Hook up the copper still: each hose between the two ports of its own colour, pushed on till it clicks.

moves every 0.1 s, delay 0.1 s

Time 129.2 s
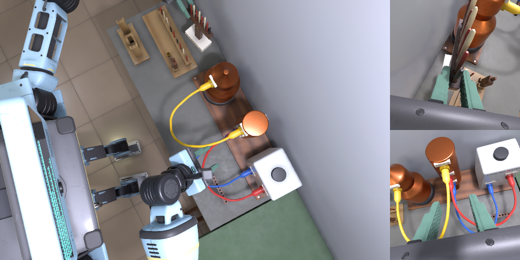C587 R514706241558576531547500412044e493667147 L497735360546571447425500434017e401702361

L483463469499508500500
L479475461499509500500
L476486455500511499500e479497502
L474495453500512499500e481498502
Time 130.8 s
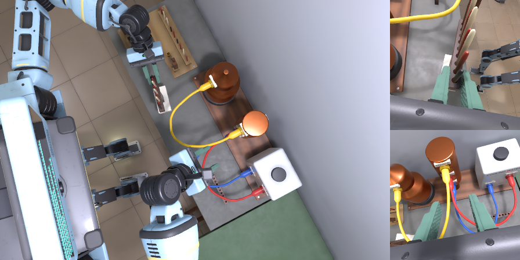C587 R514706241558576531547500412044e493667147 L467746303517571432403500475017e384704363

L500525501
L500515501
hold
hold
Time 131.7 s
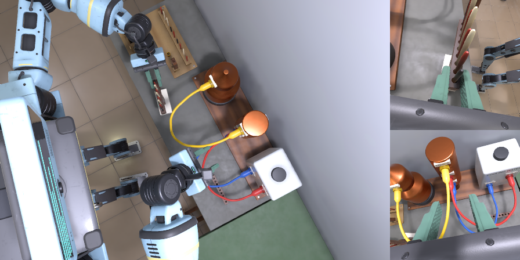C587 R514706241558576531547500412044e493667147 L466758303517571432403500475017e385706363

L500503500
hold
hold
L500498501
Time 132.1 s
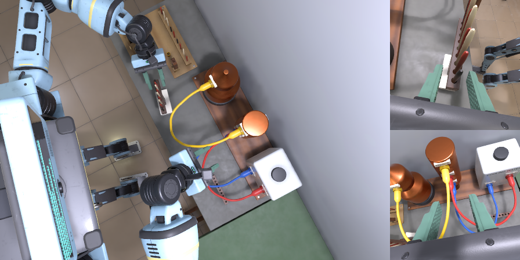C587 R514706240558576531547500412044e493667147 L467760303517571432403500475044e385706363

L498491508
L496484515
L494478521
L494473524
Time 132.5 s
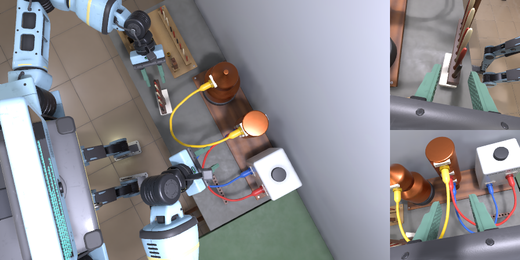C587 R514706240558576531547500412044e493667147 L466756307517571432403500475044e382705363

L494470523
L495469519
L496472513
L498479508
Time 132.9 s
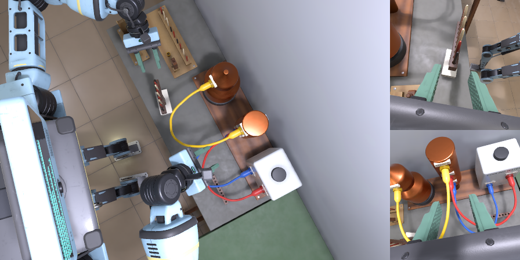C587 R514706241558576531547500412044e493667147 L463743316517571432403500475044e377704362

L499489504
hold
L500500500
hold
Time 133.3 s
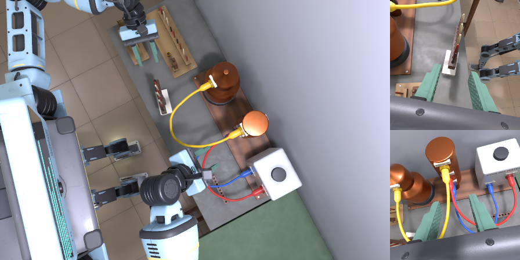C587 R514706240558576531547500412044e493667147 L463737319517571432403500475044e377703362

hold
hold
hold
hold
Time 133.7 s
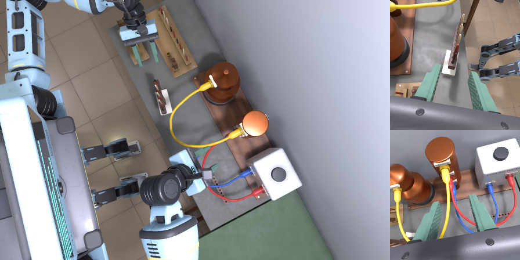C587 R514706240558576531547500412044e493667147 L463737319517571432403500475044e377703362

hold
hold
hold
hold
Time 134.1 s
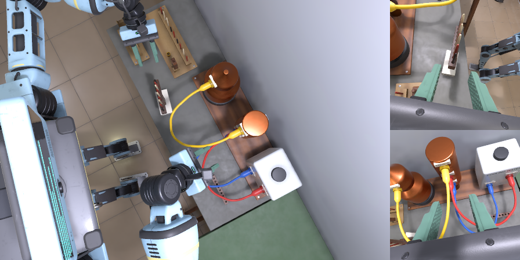C587 R514706240558576531547500412044e493667147 L463737319517571432403500475044e377703362

done
